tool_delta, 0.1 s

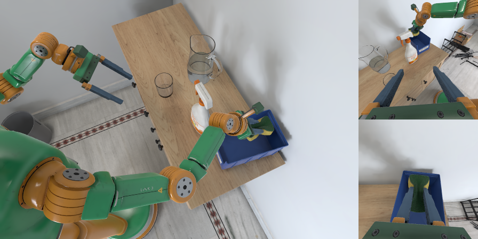R 254 702 274, 67 71 21, 30 0 -95, 25. L -187 575 358, 75 63 -18, -23 0 -97, 80. Camera 1673, -2 92 40, 100 2 0

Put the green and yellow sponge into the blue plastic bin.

R510502507498500503497 L500501500500500500500
